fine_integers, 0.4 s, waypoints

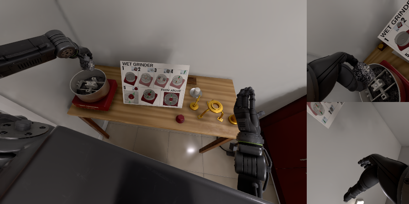R 429 -229 417, 88 -47 6, 41 82 40, 81, tips 13 -10 103, 18 89 104, 3 90 105, -11 90 102, -24 88 86. L 476 501 341, -3 21 -98, -98 -21 -1, 50, tips 12 -8 104, 20 -71 105, 6 -71 105, -8 -35 47, -18 -35 43. Base. Head 19 59. Camera 116 24 779, 49 16 -86, 32 -95 0
42873,-22883,41748,6604,13625,-551,8060,1256,-1040,10328,1774,8903,10426,331,8965,10527,-1055,8995,10216,-2365,8788,8574,47622,50074,34124,-23255,18748,2367,5029,1228,-817,10448,1986,-7131,10530,559,-7081,10535,-816,-3549,4712,-1826,-3474,4255,0,0,0,3235,10285

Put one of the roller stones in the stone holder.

42873,-22881,41750,6614,13629,-544,8060,1252,-1034,10329,1776,8898,10428,330,8961,10528,-1056,8989,10218,-2364,8784,8576,48641,51672,20586,-23352,18678,2434,3583,1472,-3903,9764,1871,-5626,10426,506,-5451,10185,-829,-3476,4767,-1798,-3476,4250,-3,-1,2,3245,10263
